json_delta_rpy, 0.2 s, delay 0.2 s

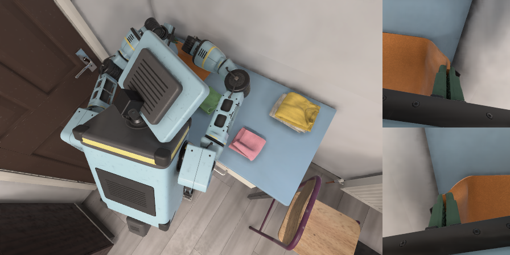R 681 -107 945, 52 -26 -82, -80 20 -57, 3. L 748 117 956, 53 -22 -82, 79 -23 57, 3. Base. Camera -52 -324 1746, 34 21 -92, 30 -95 -10

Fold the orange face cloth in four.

{"right": {"position": {"x": -16.7, "y": 6.7, "z": -12.5}, "rotation": {"roll": -0.2, "pitch": -1.0, "yaw": 0.0}, "grip": 0.04}, "left": {"position": {"x": -17.0, "y": 7.5, "z": -12.1}, "rotation": {"roll": -0.2, "pitch": -1.1, "yaw": 0.1}, "grip": 0.04}}
